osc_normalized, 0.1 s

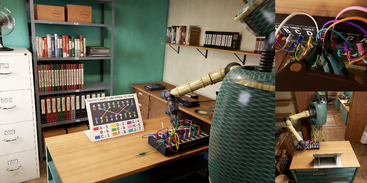R 557 -528 931, -49 43 -76, -66 -75 0, 12. Camera 12 920 1575, 50 -82 -26, -84 -53 5

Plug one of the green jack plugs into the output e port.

[0.001, -0.002, -0.009, 0.000, 0.000, 0.000, 1.00]
